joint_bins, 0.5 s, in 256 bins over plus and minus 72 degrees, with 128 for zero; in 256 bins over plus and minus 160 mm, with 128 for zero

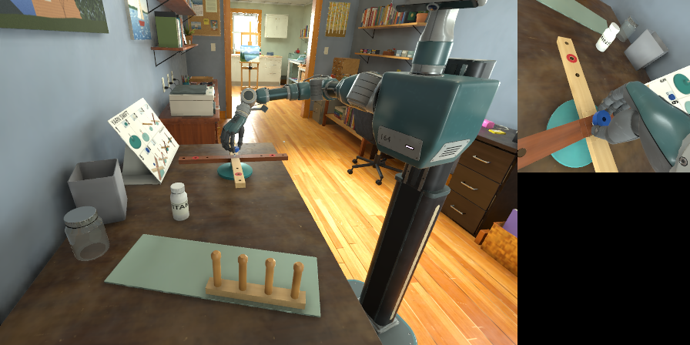R joints 114 107 -121 89 113 -59 -55, 371 -537 900, -1 1 -100, 87 50 0, 25, tips 17 29 126, 21 70 127, 3 69 128, -13 77 122, -27 79 110. Torso joints 686. Base. Camera 712 452 1318, -37 -81 -46, -91 40 3

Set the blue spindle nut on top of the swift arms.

128 128 128 129 127 130 128 28 128 128 128 128 128 128 128 128 128 128 128 128 128 128 128 128 128 128 128
